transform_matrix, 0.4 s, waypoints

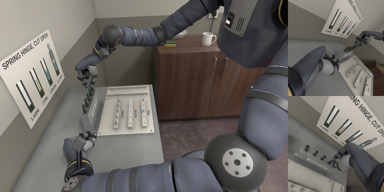R 627 -71 132, 9 0 -100, 100 -3 9, 0, tips 15 38 124, 16 54 126, 6 44 72, -10 40 64, -21 39 59. L 592 139 68, -37 -86 -34, -92 40 0, 0, tips 14 -39 123, 21 -48 125, 4 -49 125, -12 -51 122, -28 -53 110. Base. Camera 436 547 499, -4 -81 -58, -100 7 -3
right matrix: 0.025 0.996 0.088 0.627 1.000 -0.025 -0.003 -0.071 -0.001 0.088 -0.996 0.132; gripper: 0.000; thumb: 0.015 0.038 0.124; index: 0.016 0.054 0.126; middle: 0.006 0.044 0.072; ring: -0.010 0.040 0.064; little: -0.021 0.039 0.059
left matrix: -0.136 -0.918 -0.373 0.592 -0.315 0.397 -0.862 0.139 0.939 0.000 -0.343 0.068; gripper: 0.000; thumb: 0.014 -0.039 0.123; index: 0.021 -0.048 0.125; middle: 0.004 -0.049 0.125; ring: -0.012 -0.051 0.122; little: -0.028 -0.053 0.110
base: 0.000 0.000 0.000

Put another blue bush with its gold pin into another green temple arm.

right matrix: 0.025 0.996 0.088 0.627 1.000 -0.025 -0.003 -0.071 -0.001 0.088 -0.996 0.129; thumb: 0.015 0.040 0.124; index: 0.017 0.051 0.125; middle: 0.006 0.044 0.073
left thumb: 0.014 -0.042 0.123; index: 0.022 -0.050 0.125; middle: 0.004 -0.049 0.124; little: -0.027 -0.054 0.110
